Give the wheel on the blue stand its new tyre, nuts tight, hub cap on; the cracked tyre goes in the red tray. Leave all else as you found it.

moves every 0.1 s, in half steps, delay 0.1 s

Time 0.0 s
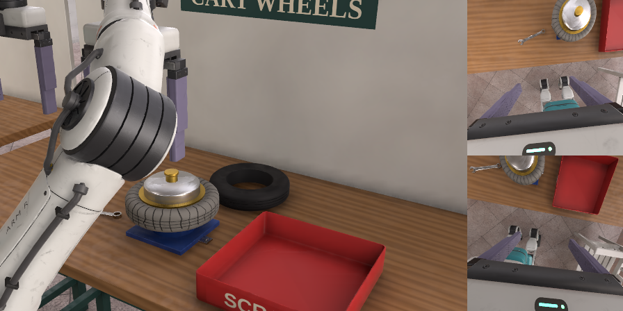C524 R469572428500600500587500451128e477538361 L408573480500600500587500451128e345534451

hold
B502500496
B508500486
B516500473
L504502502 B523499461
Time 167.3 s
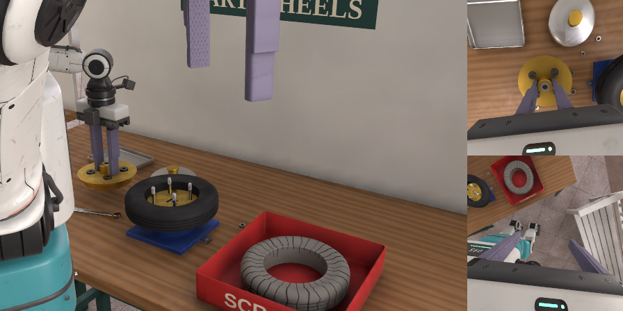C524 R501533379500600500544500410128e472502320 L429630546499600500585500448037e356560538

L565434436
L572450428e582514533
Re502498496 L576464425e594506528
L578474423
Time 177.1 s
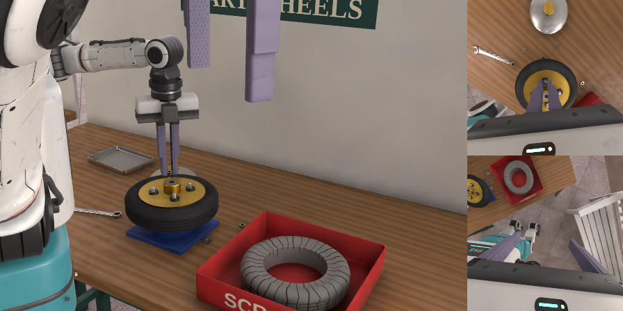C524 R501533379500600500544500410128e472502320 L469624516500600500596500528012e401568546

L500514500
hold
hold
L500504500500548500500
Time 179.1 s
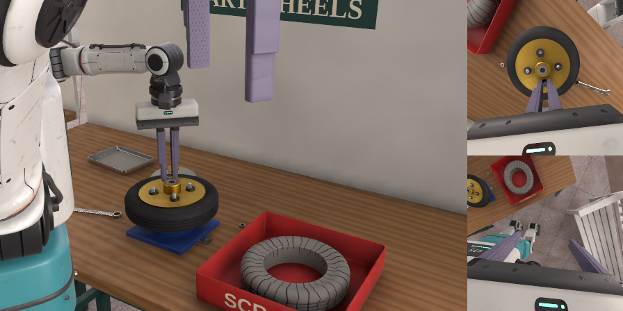C524 R501533379500600500544500410128e472502320 L469626516500600500400500497012e401568546

L500504500500614500500
L500504500500614500500
L500504500500616500500
L500504500500616500500e500498500
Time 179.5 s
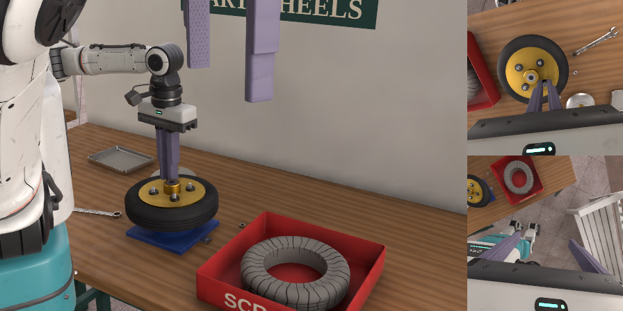C524 R501533379500600500544500410128e472502320 L469626516500600500433500575012e401568546

L500504500500606500510
L500504500500566500506
L500504500500524500500
hold
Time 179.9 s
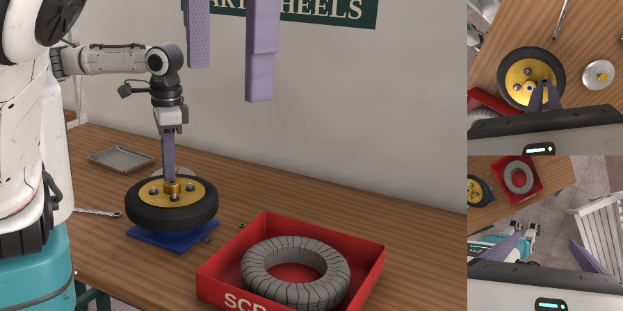C524 R501533379500600500544500410128e472502320 L469626516500600500479500598012e401567547

hold
hold
L500496500500492500500
L500482500500458500500
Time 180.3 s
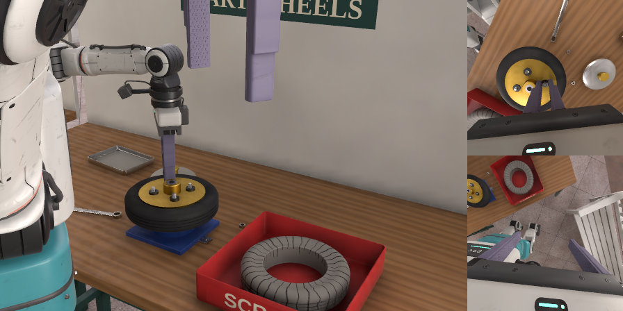C524 R501533379500600500544500410128e472502320 L469626516500600500477500597018e401567546

L498470502500418500500
L498478500500396500500e496488502
L500492500500388500500e502490500
L500498500500384500500e500498500
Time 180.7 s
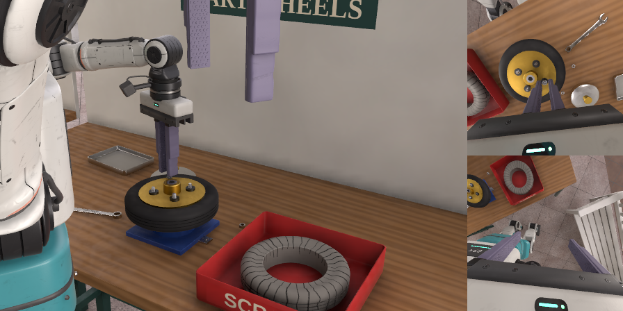C524 R501533379500600500544500410128e472502320 L468622516500600500418500557018e401565547

L500500500500382500500
L500502500500384500500
L500502500500384500500
L500500500500384500500e500496500
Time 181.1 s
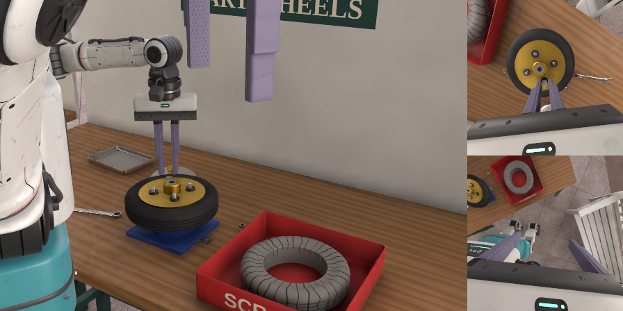C524 R501533379500600500544500410128e472502320 L468622516500600500404500471018e400566547

L500500500500384500500
L502500500500384500500
L500500500500384500500
L500500500500382500500
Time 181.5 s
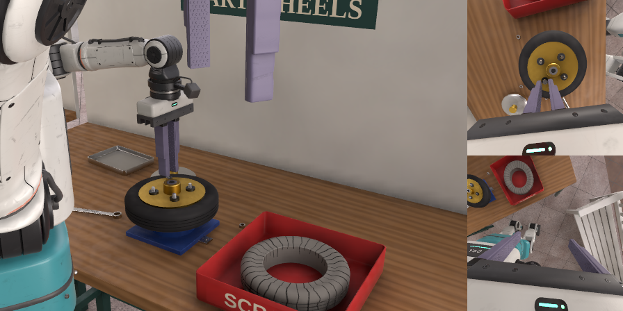C524 R501533379500600500544500410128e472502319 L469622516500600500462500407018e401566547

L500500500500382500500e502496500
L500500500500384500500
L500500500500384500500
L500500500498384500500
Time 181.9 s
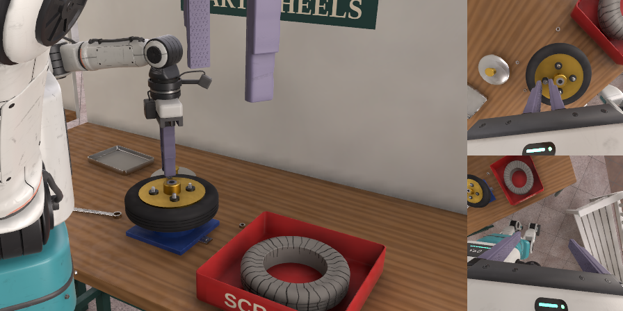C524 R501533379500600500544500410128e472502320 L468622516500600501549501413018e401566547

L502500500500384500500e502498500
L500500500500384500500
L500500498500384500500
L500500500500384500500e496496502
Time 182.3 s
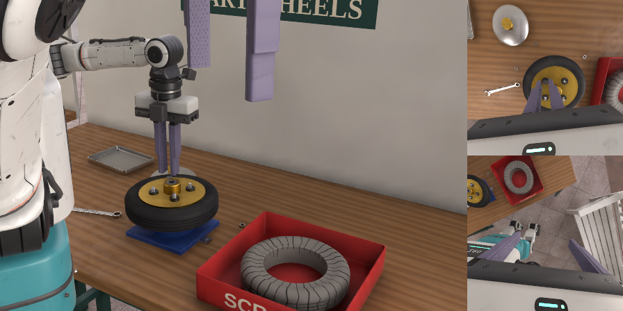C524 R501533379500600500544500410128e472501319 L469622516500600500599500483018e401566547

L502502500500384500500
L500514500500390500500
L500528500500404500482
L498522500500442500500
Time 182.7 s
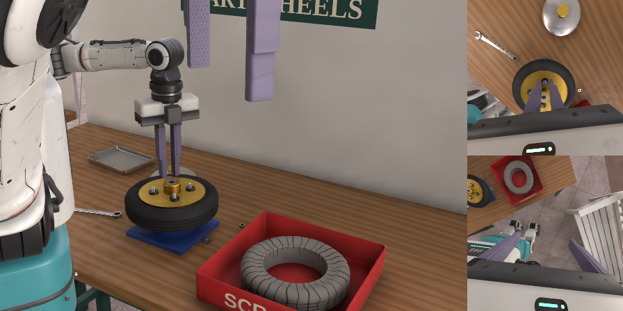C524 R501533379500600500544500410128e472502320 L469625516499600500580501560018e401567547

L500506500500480498500
hold
hold
hold
L500500500500508500500
